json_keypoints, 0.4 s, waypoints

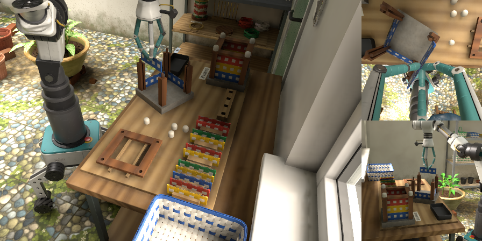R 415 -276 997, 0 5 -100, -86 -52 -2, 0, tips 0 -9 199, 4 3 199, -4 3 199. Base. Camera 330 -1150 1481, 17 73 -67, 98 -19 5
{"arm": {"points": [415.1, -281.2, 1116.4, 423.8, -270.6, 996.8, 406.7, -280.9, 996.3], "thumb": [0.0, -9.2, 198.5], "index": [3.8, 2.8, 198.5], "middle": [-4.1, 2.9, 199.0]}, "base": [0.0, 0.0, 0.000]}

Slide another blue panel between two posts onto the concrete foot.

{"arm": {"points": [415.1, -280.9, 1105.3, 427.5, -268.0, 985.8, 403.3, -282.5, 985.0], "thumb": [0.0, 3.7, 193.7], "index": [-10.9, -6.1, 190.8], "middle": [13.1, -7.4, 190.7]}, "base": [0.1, 0.0, 0.000]}
